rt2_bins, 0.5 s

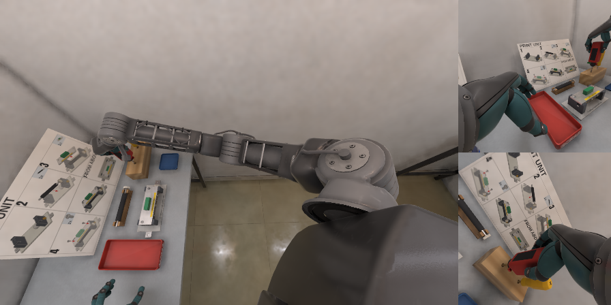R 718 -155 1021, 23 -30 -93, 78 63 -1, 36, tips 17 20 124, 20 72 125, 3 70 125, -13 68 122. L 412 181 963, 31 -45 -84, -94 -25 -22, 72, tips 15 -3 124, 21 -90 125, 4 -90 125, -12 -91 122. Camera 188 -58 1590, 21 -43 -88, -90 -44 0

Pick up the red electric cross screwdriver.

0 104 153 180 128 128 126 198 126 125 130 128 130 129 128 129 128 128 129 128 128 128 128 128 128 128 65 128 128 128 128 128 128 128 128 128 128 128 128
